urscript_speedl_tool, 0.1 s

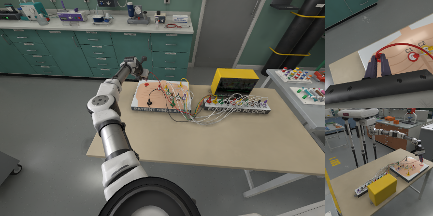R -121 543 781, 21 81 54, 94 -3 -33, 11. Base. Camera 1465, 0 74 68, 100 0 0

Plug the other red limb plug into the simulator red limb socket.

speedl(in_tool([-0.017, -0.001, 0.040, 0.00, 0.00, 0.00]), a=5)
rq_move(255)
set_base([0.000, 0.000, 0.00])
